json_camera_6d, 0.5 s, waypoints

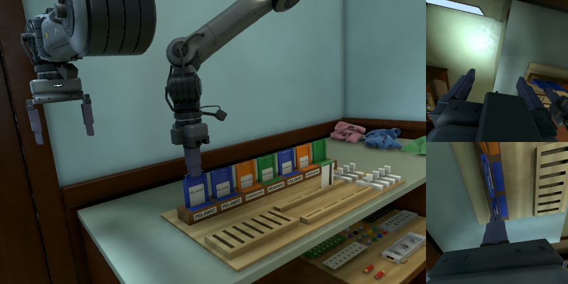R -47 74 771, 9 98 20, 57 11 -82, 1. L -331 -17 687, 9 98 20, 82 -19 54, 94. Base. Camera 349, -9 -98 -20
{"right": {"position": [-0.047, 0.074, 0.771], "rotation": [0.818, -0.188, 0.544, 0.568, 0.112, -0.816], "gripper": 0.001}, "left": {"position": [-0.331, -0.017, 0.687], "rotation": [-0.565, -0.114, 0.817, 0.820, -0.186, 0.541], "gripper": 0.094}, "base": [0.000, 0.000, 0.000]}

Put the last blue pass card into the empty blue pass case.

{"right": {"position": [-0.046, 0.075, 0.771], "rotation": [0.818, -0.187, 0.543, 0.567, 0.113, -0.816], "gripper": 0.016}, "left": {"position": [-0.331, -0.017, 0.687], "rotation": [-0.565, -0.114, 0.817, 0.820, -0.187, 0.541], "gripper": 0.094}, "base": [0.000, 0.000, 0.000]}
